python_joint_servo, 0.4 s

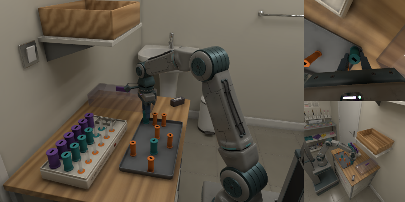R joints 40 24 -1 91 0 65 -74, 459 -338 875, 0 0 -100, 55 -83 0, 31. Torso joints 335. Base. Camera 234 599 1450, 18 -87 -46, -98 -21 1
arm.servo_j([0.695, 0.425, -0.009, 1.592, 0.000, 1.127, -1.286])
arm.gripper.move(0.031)
torso.move(0.335)
base.move(0.000, 0.000, 0.000)

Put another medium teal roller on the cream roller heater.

arm.servo_j([0.665, 0.370, -0.002, 1.560, -0.004, 1.214, -1.249])
arm.gripper.move(0.025)
